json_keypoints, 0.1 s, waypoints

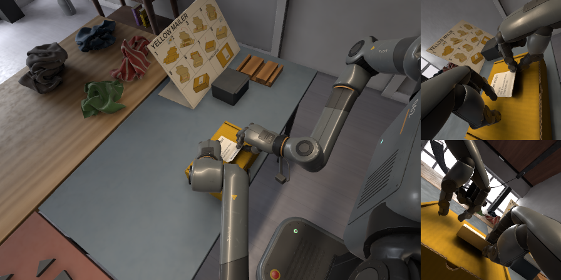R 443 -63 104, 56 -2 -83, 83 -3 56, 0, tips 17 35 123, 23 46 123, 6 47 125, -14 43 56. L 477 30 105, 8 -11 -99, -59 80 -13, 10, tips 16 -27 124, 25 -62 125, 6 -44 75, -13 -40 67. Base. Camera 230 311 794, 37 -41 -83, -83 -55 -10
{"right": {"points": [375.6, -60.9, 203.5, 434.3, -62.7, 98.3, 450.9, -63.3, 109.5], "thumb": [16.8, 34.6, 123.4], "index": [23.4, 46.1, 123.5], "middle": [5.6, 46.8, 125.0], "ring": [-13.6, 43.0, 56.5]}, "left": {"points": [467.1, 42.9, 223.9, 468.1, 41.9, 103.0, 485.6, 18.3, 107.0], "thumb": [16.0, -26.9, 124.4], "index": [24.9, -62.3, 124.6], "middle": [5.6, -43.7, 74.8], "ring": [-13.1, -40.1, 66.7]}, "base": [0.0, 0.0, 0.000]}

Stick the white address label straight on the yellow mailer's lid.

{"right": {"points": [376.6, -60.5, 204.2, 435.1, -62.2, 99.0, 451.7, -62.7, 110.1], "thumb": [18.9, 49.9, 118.3], "index": [22.4, 35.0, 118.3], "middle": [5.6, 41.4, 121.9], "ring": [-13.5, 43.1, 56.5]}, "left": {"points": [487.8, 11.6, 226.8, 490.1, 9.3, 106.2, 505.8, -11.6, 109.7], "thumb": [16.3, -29.7, 123.5], "index": [24.2, -62.6, 124.4], "middle": [5.6, -43.7, 75.1]}}
